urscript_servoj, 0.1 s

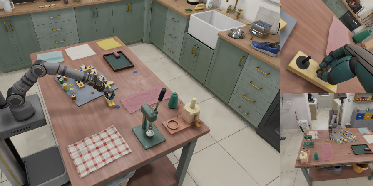R joints 10 38 -13 78 22 29 -19, 622 -170 41, 0 0 -100, 97 -24 0, 7, tips 13 30 104, 20 50 105, 6 50 105. Torso joints 522. Base. Camera 222 -1269 1084, 39 65 -65, 87 -48 4
servoj([0.1737, 0.6668, -0.2311, 1.3543, 0.3803, 0.5095, -0.3358])
rq_move(231)
set_thumb([0.013, 0.030, 0.104])
set_index([0.020, 0.050, 0.105])
set_middle([0.006, 0.050, 0.105])
set_torso([0.522])
set_base([0.000, 0.000, 0.0000])

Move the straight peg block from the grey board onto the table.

servoj([0.1776, 0.6779, -0.2232, 1.3647, 0.3853, 0.4854, -0.3423])
rq_move(255)
set_thumb([0.013, 0.043, 0.099])
set_index([0.019, 0.044, 0.103])
set_middle([0.005, 0.044, 0.102])
set_base([0.000, 0.000, -0.0002])
